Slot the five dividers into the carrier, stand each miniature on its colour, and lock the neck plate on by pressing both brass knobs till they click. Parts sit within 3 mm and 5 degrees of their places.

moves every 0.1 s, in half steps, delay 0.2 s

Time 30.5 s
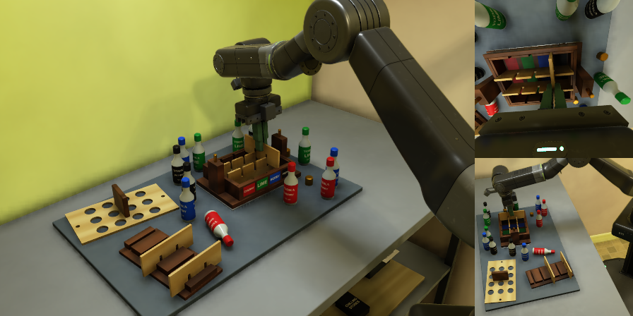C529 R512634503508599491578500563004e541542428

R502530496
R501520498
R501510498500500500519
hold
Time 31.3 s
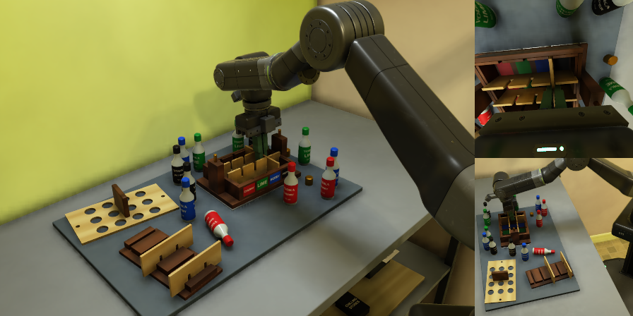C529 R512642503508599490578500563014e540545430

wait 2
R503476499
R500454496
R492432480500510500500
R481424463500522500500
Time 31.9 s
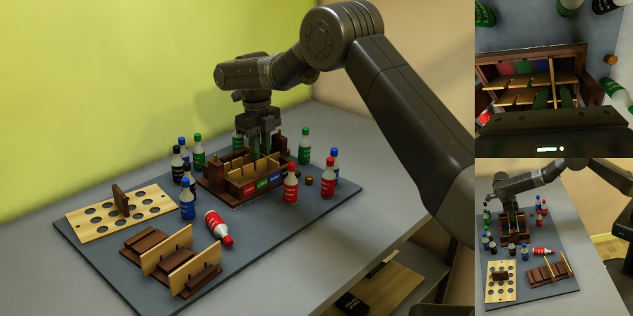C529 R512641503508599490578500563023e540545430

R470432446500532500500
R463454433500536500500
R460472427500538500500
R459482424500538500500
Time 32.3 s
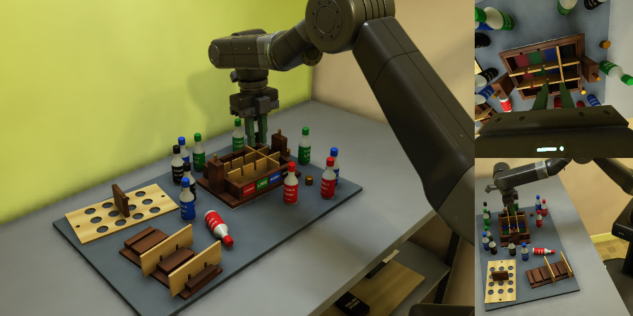C529 R507625494506599490588500548023e540533420

R457488423500538500500
R455494422500538500500
R456500420499538502500
R457504423499538502500
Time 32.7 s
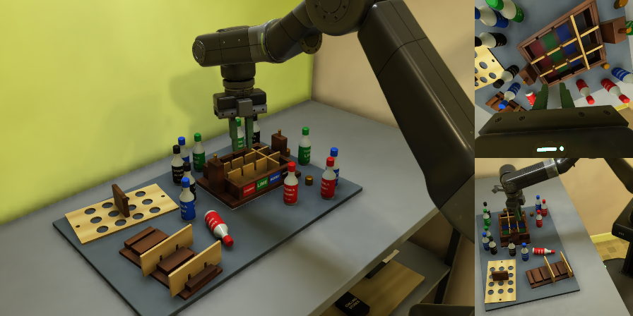C529 R497622478503599489598499521023e538525410

R457504423500540500500
R457508423500540500500
R457508423499538502500
R457510423499538502500
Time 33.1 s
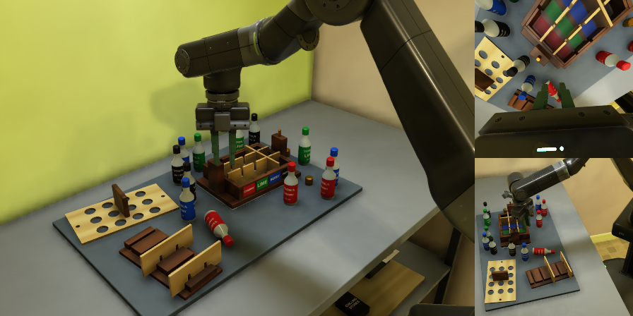C529 R487623462499599488600500492023e535520401

R457510423500538500500
R457510423500538500500
R456512425500538500500
R458516426500538500500
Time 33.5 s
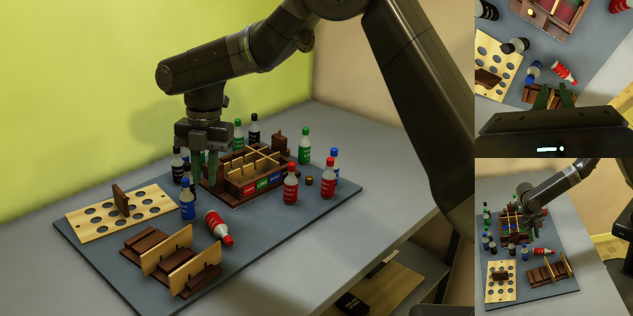C529 R477626445496599489593500464023e532517393

R457520423499536502500
R457522423499534502500
R464526436500522500500
R475528453500510500500
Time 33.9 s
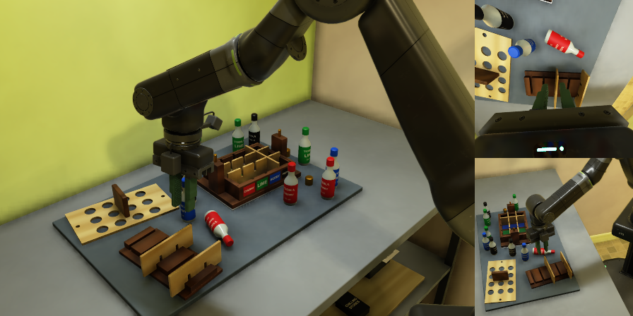C529 R469630431493599490582500442023e529517386

R488520476
R498510490
hold
hold
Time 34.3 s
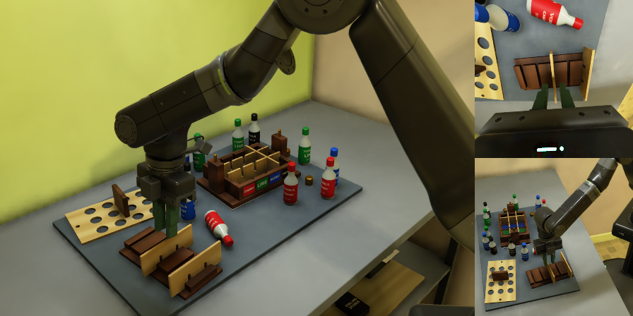C529 R463635421492599491575500434023e524519382

hold
R503510499
R503524499
R501534498
R501534498
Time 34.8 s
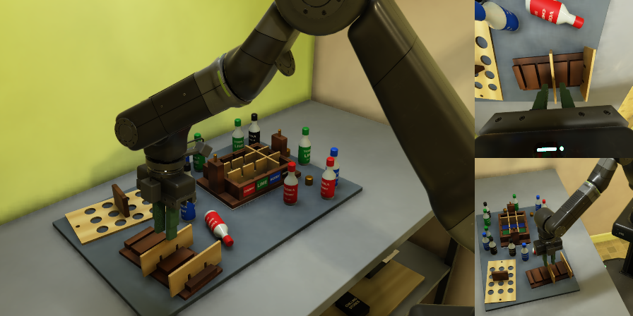C529 R463638421492599491575500434023e523520383

R501524498
R503510499
R503502499
hold
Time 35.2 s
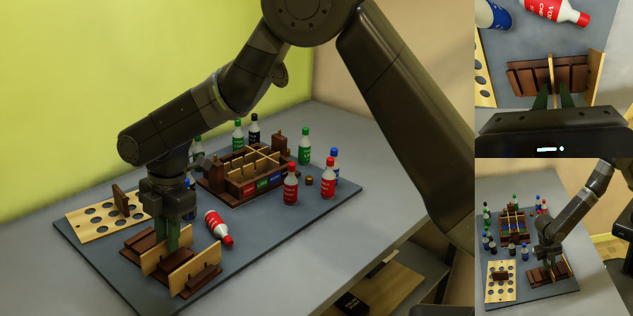C529 R463644421492599491575500434023e521522384

R501498498500500500478
hold
hold
hold
hold
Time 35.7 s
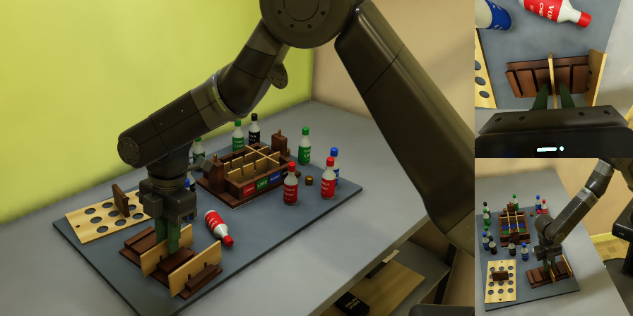C529 R463644421492599491575500434016e521523384

hold
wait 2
R501478498
R502454501500498500500
R508428511500490500500
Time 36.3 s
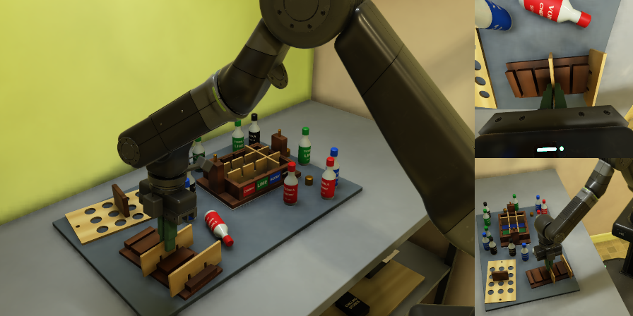C529 R463643421492599491575500434004e521522383

R517416523500480500500
R527422539500470500500
R531438553500464500500
R535454562500462500500
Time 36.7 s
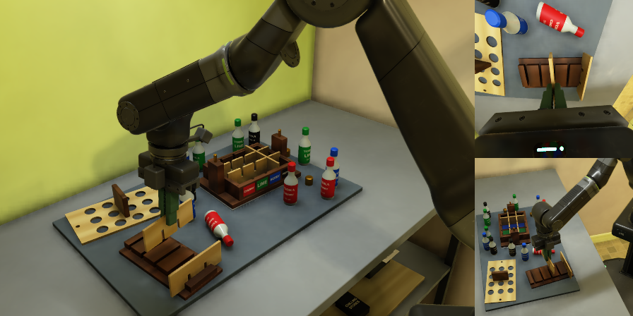C529 R466627426493599490583500445004e529516383

R538462565500462500500
R539470566500462500500
R540476569500462500500
R541482572500462500500
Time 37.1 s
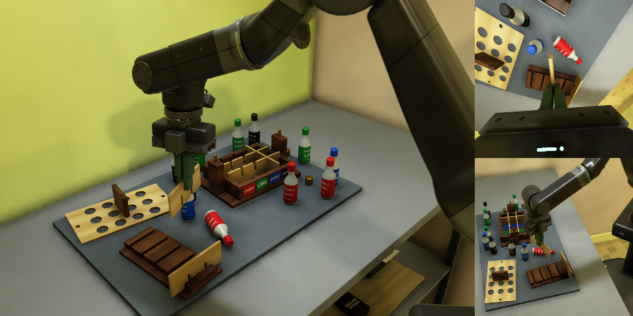C529 R473618440496599488596500471004e533515390

R543484573500462500500
R543488573501462498500
R543490573503460499500
R543494573502460501500
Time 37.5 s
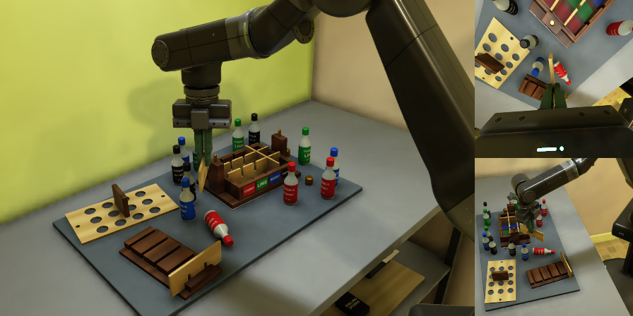C529 R482615457500599487600500499004e535518398

R543494573500462500500
R543498573500462500500
R542502574500462500500
R543508573500462500500
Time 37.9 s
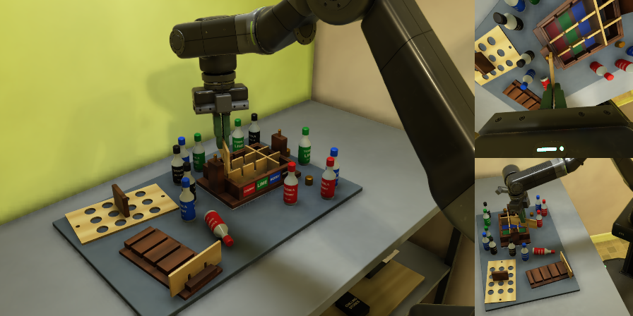C529 R491614473504599488596500528004e537523407

R541514572502462501500
R540526569502462501500
R538538565500466500500
R529546547501478498500
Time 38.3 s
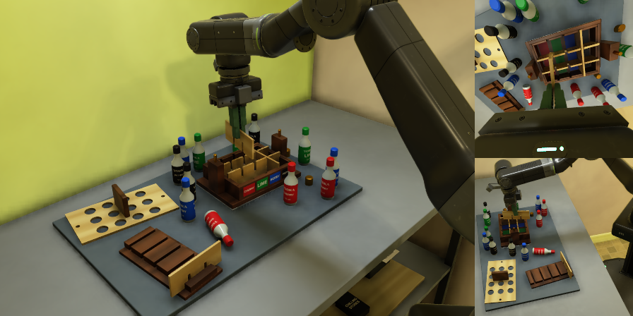C529 R500618489506599489584501554004e538531417

R515548526503490499500
R507530508
R504512500
hold
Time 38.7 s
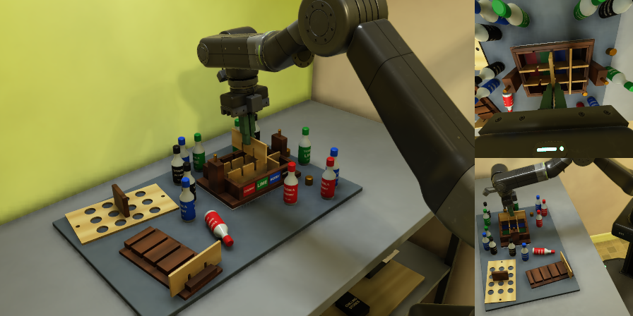C529 R504627496508599490578500563004e538537423

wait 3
R501498498
hold
hold
R501512498
R501526498
R501526498
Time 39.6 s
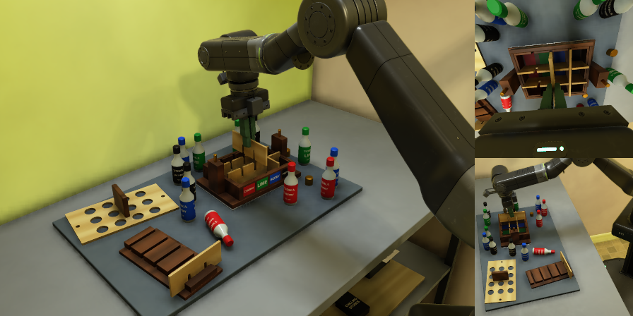C529 R504628496508599491578500563004e537538423

R501516498
R502508496
R502504496
hold
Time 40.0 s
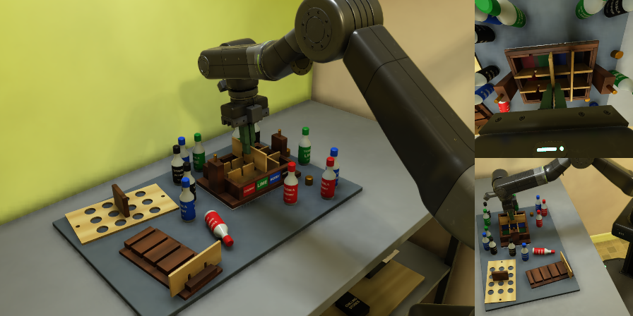C529 R504633496508599491578500563004e537540424

hold
hold
R502512496
R502528496
R501536498
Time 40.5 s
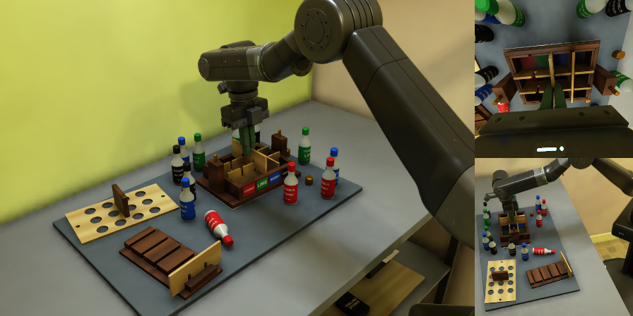C529 R504634496508599491578500563004e537540424

R501532498
R503522499
R501508498499500502519
hold
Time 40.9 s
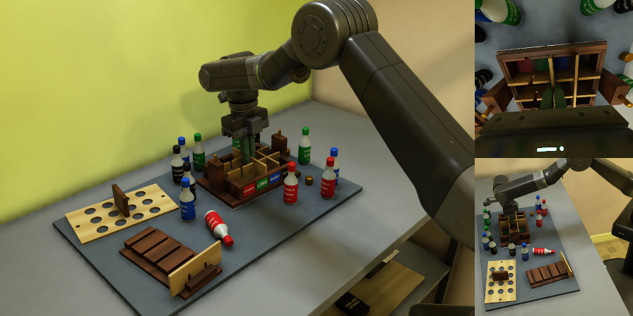C529 R504641496508599490578499563004e536543426

hold
hold
hold
hold
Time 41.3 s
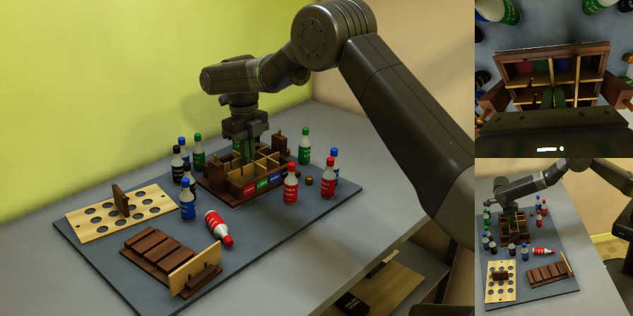C529 R504642496508599490578500563008e536544426

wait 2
R504478497
R501454494
R495430479502512501500
R491422461500524500500
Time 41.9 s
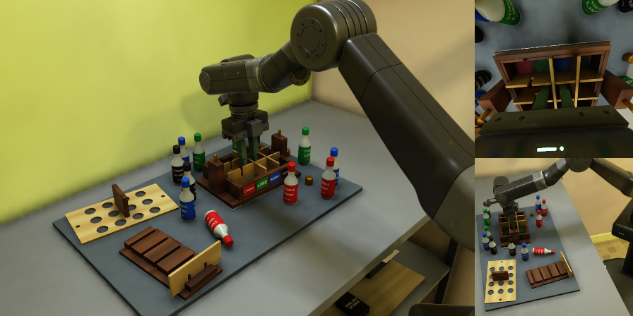C529 R504641496508599490578500563023e536543426

R485432442500532500500
R483452430500536500500
R479468421500538500500
R478478418500538500500
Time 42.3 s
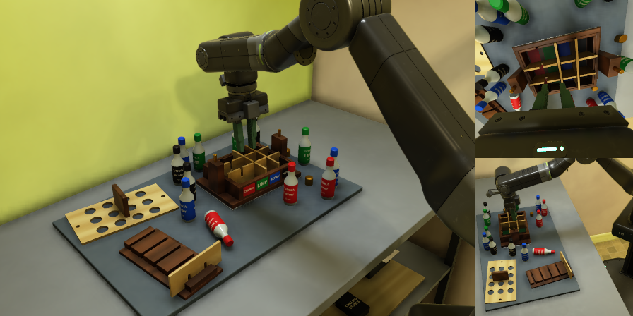C529 R502626489506599489586500550023e538533419

R477486415498538499500
R479492416500538500500
R479498416500538500500
R478500414500538500500
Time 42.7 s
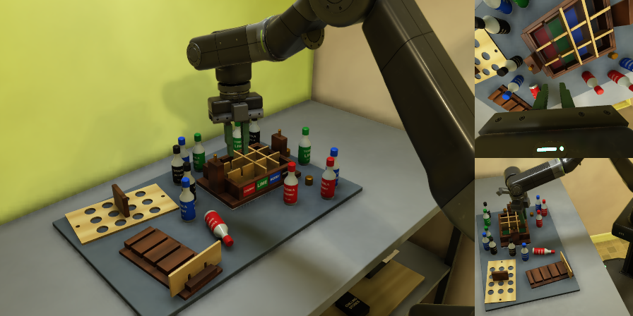C529 R496621470503599488598500520023e539520405

R477502415500538500500
R477504415499538502500
R477508415499538502500
R479508416500540500500
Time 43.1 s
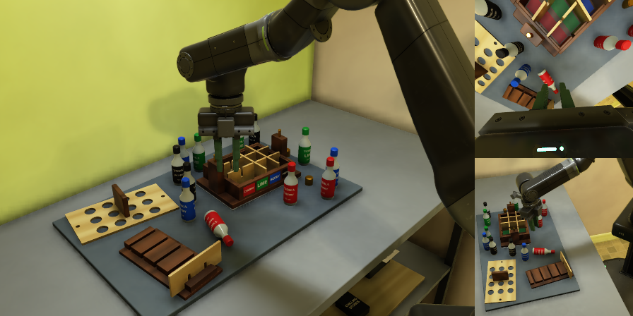C529 R491622452499599488600500492023e539514395

R479510416500540500500
R479510416500538500500
R476512417500538500500
R476516417499538502500
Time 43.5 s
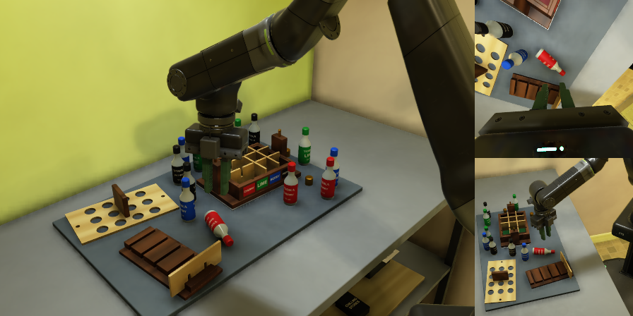C529 R485624434496599489593500463023e539509385

R479524416499536502500
R480528419500534500500
R483534434500524500500
R490536454
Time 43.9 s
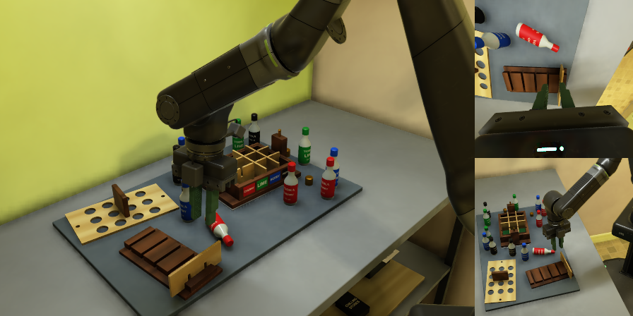C529 R480629416492599491579500439023e536508377

R496526478
R499512493
hold
R503498499500502500500
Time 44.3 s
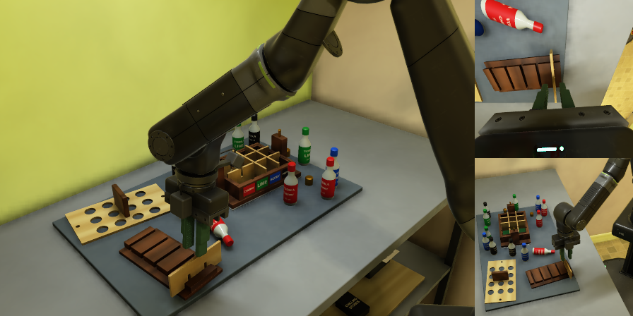C529 R477635408492599491574500433023e533510375

hold
hold
R501512498
R500526500500498500500
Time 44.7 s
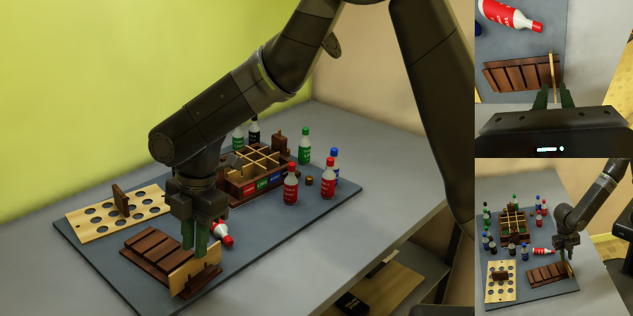C529 R477636408492599491574500433023e533510375

R502536501
R503534499
R504524497
R502510496
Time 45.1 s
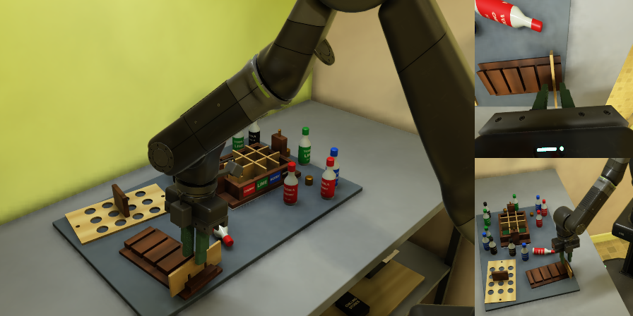C529 R477642408492599491574500433023e529513376

hold
hold
R502498501500500500478
hold
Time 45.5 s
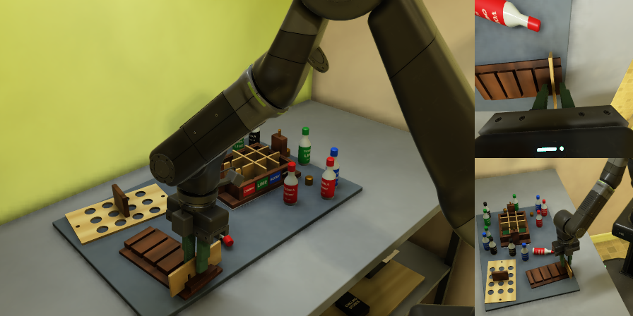C529 R477644408492599491574500433023e528514377

hold
hold
hold
hold
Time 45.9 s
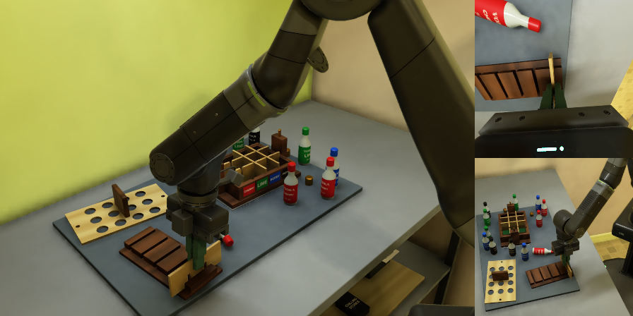C529 R477644408492599491574500433004e528514377

R502478496
R503452499499498502500
R504426509499490502500
R507414522500480500500
R510418537501470498500
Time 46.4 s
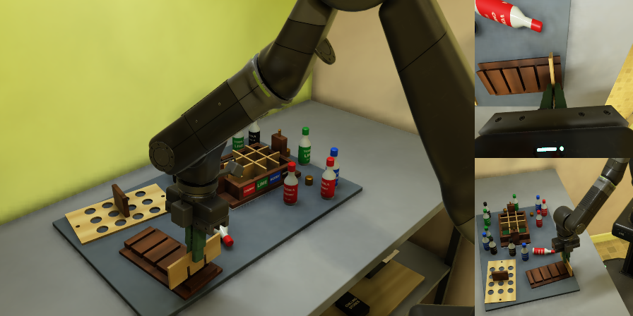C529 R478635409492599490576500436004e533509375

R514430550500464500500
R516446563500462500500
R519456571500460500500
R519468576500460500500
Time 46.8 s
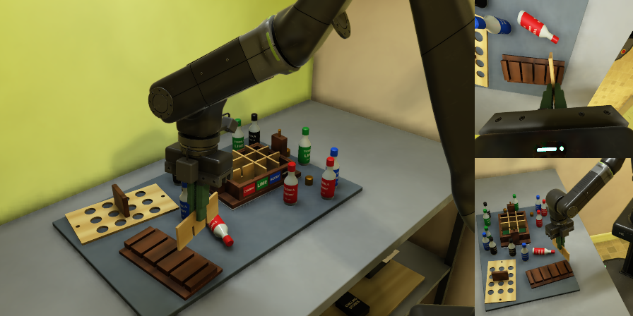C529 R480620420494599489590500457004e540506378

R519474578500462500500
R521482579501462498500
R520486581503462499500
R520490581502462501500
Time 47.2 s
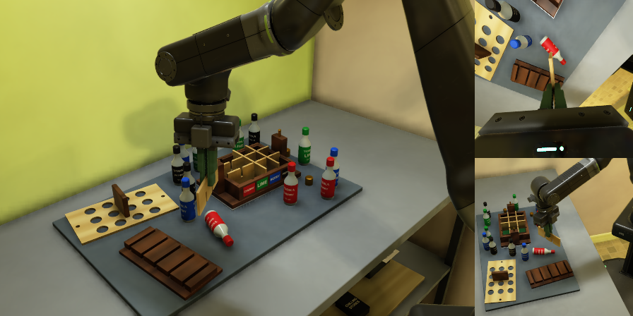C529 R484614437498599487599500485004e540509386

R520494581500462500500
R520498581500462500500
R520500581502462501500
R520502581502460501500
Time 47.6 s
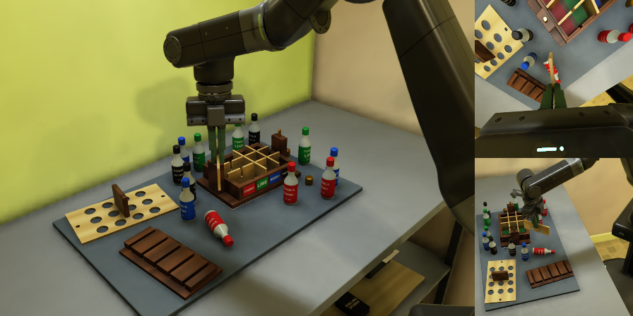C529 R488613453501599487600500510004e539513393

R520504581500460500500
R520510581500462500500
R520516581502462501500
R519530578502462501500
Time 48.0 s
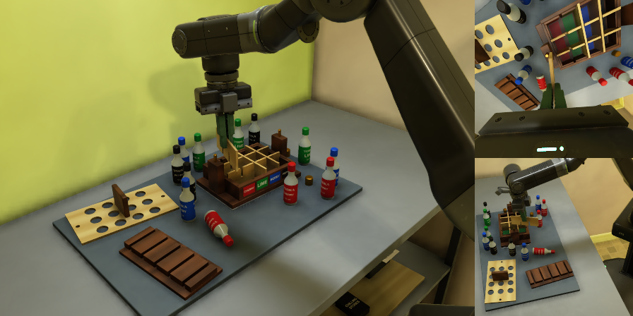C529 R492615473505599488591500542004e537523407

R517542570500466500500
R512550550500478500500
R508548527502490501500
R506530510
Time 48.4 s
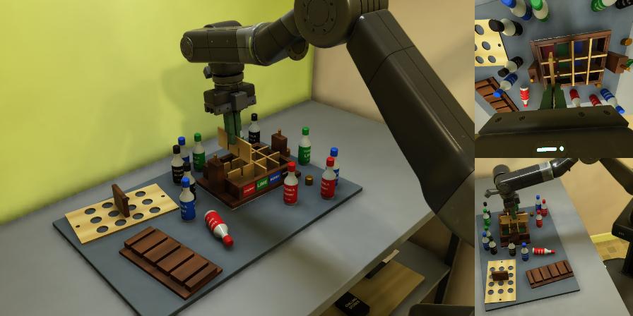C529 R496623488507599489579501562004e535534418

R502512501
R501502498
hold
hold
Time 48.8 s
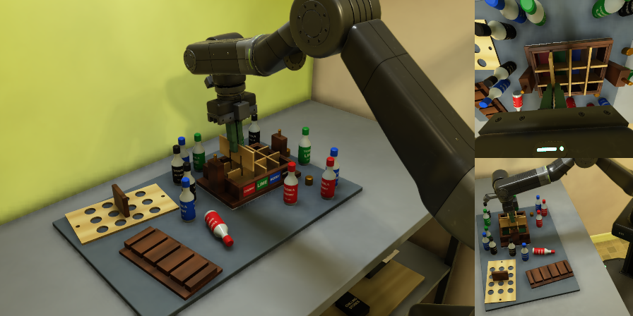C529 R496628490507599490578500563004e534536419

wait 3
R501512498
R501526498
R501526498
R504514497
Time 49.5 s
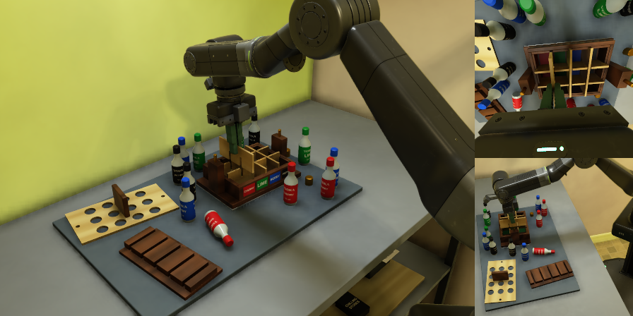C529 R496631490507599490578500563004e534538420

R504508497
R501506498
R501502498
hold
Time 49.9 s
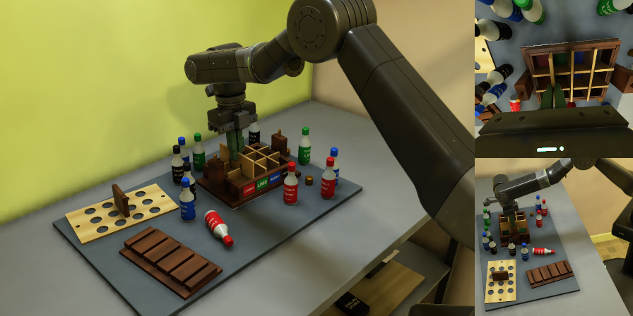C529 R496634490507599490578500563004e533539420

hold
hold
R501512498
R501526498
R502534496
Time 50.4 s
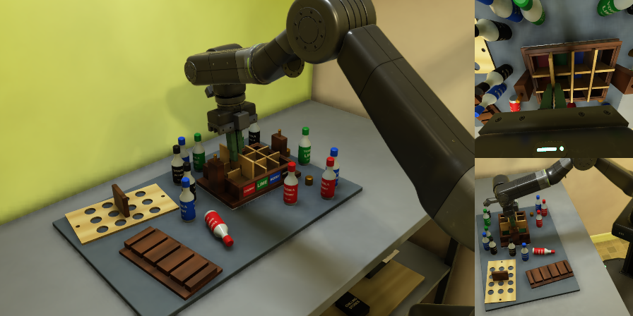C529 R496635490507599490578500563004e533539421

R502532496
R502522496
R503510499500500500519
hold
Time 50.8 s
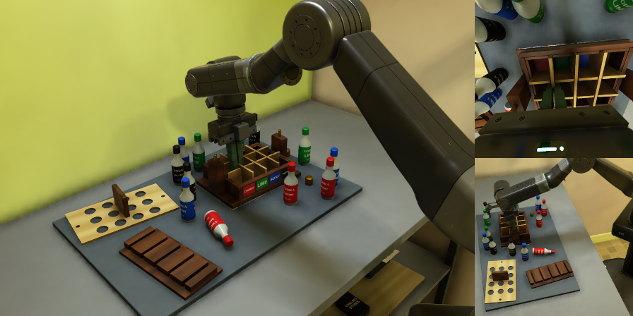C529 R496642490507599490578500563004e532542422

hold
hold
hold
hold
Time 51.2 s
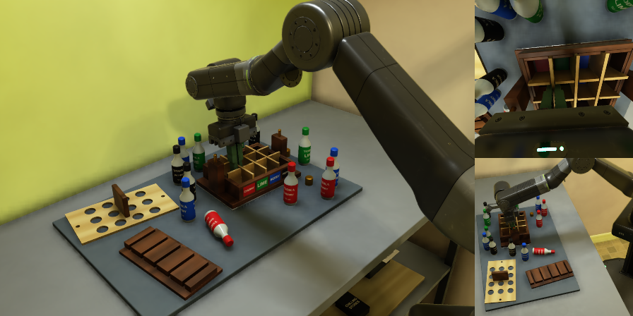C529 R496642490507599490578501563021e532543422

hold
hold
hold
hold
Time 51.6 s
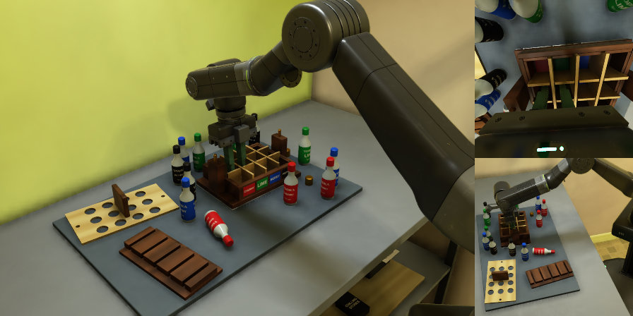C529 R496642490507599490578500563023e532543422

hold
hold
hold
hold
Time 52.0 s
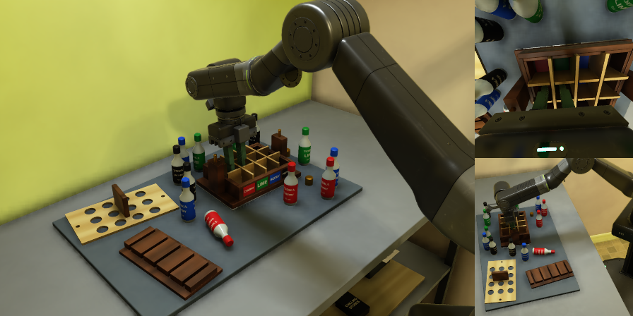C529 R496642490507599490578500563023e532543422

hold
R501496498500500500508
R502480496
R501462494502500501500
